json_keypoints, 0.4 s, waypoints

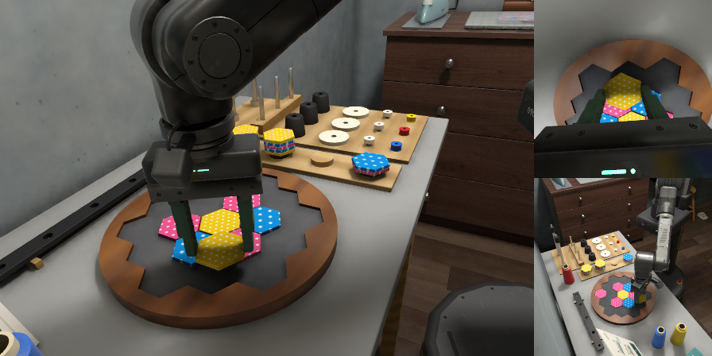R 663 283 58, -1 0 -100, 99 13 -1, 54. Camera 556 608 334, 12 -85 -51, -99 -10 -7
{"arm": {"points": [663.4, 283.5, 178.1, 625.9, 278.4, 58.4, 699.4, 287.8, 57.9]}}

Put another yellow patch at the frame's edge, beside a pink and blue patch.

{"arm": {"points": [672.8, 294.3, 163.7, 638.1, 289.7, 43.8, 707.2, 298.5, 43.7]}}
